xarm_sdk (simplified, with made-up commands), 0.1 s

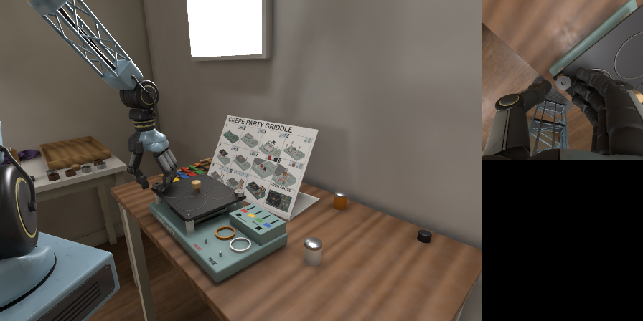R 547 99 120, 0 -2 -100, 29 -96 2, 42, tips 0 -33 176, 30 31 178, 0 31 178, -30 31 178. Base. Camera -105 -478 484, 87 36 -34, 38 -93 -3
arm.set_servo_cartesian([546.9, 98.5, 119.6, 178.7, 0.2, 16.6])
arm.set_gripper_position(232)
arm.move_thumb(0.0, -33.5, 176.3)
arm.move_index(30.3, 31.0, 177.9)
arm.move_middle(0.0, 31.4, 178.3)
arm.move_ring(-30.3, 31.0, 177.9)
base.move(0.0, 0.0, 0.0)

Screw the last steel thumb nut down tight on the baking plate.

arm.set_servo_cartesian([546.8, 98.6, 119.5, 178.6, 0.2, 15.1])
arm.set_gripper_position(165)
arm.move_thumb(0.0, -25.8, 176.3)
arm.move_index(30.3, 24.5, 177.9)
arm.move_middle(0.0, 23.8, 178.3)
arm.move_ring(-30.3, 24.5, 177.9)
